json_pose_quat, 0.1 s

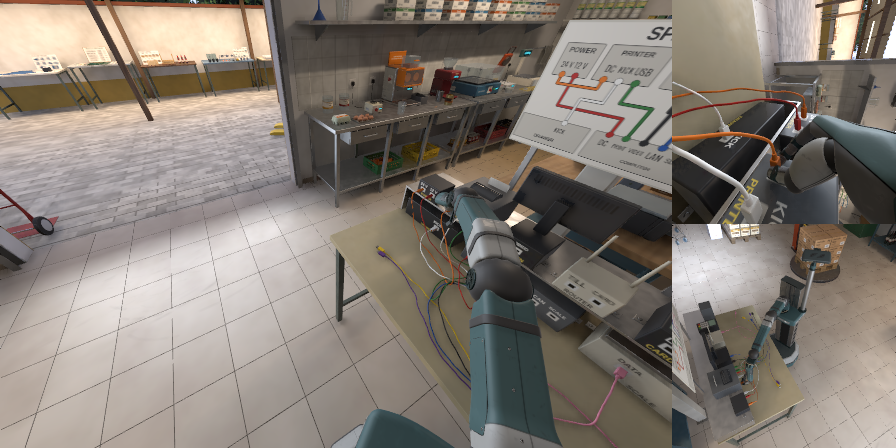R 882 208 192, 61 -38 -69, 48 88 -6, 0, tips 19 37 124, 16 58 126, 6 39 70. Base. Head 32 42. Camera 11 217 766, 63 40 -67, 54 -84 0
{"arm": {"position": [0.882, 0.208, 0.192], "rotation": [0.374, 0.214, 0.894, -0.126], "gripper": 0.000, "thumb": [0.019, 0.037, 0.124], "index": [0.016, 0.058, 0.126], "middle": [0.006, 0.039, 0.070]}, "base": [0.000, 0.000, 0.000], "head": [0.565, 0.734]}

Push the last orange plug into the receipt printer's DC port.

{"arm": {"position": [0.883, 0.208, 0.192], "rotation": [0.374, 0.215, 0.893, -0.127], "thumb": [0.019, 0.034, 0.124], "index": [0.016, 0.061, 0.126], "middle": [0.006, 0.039, 0.069]}}
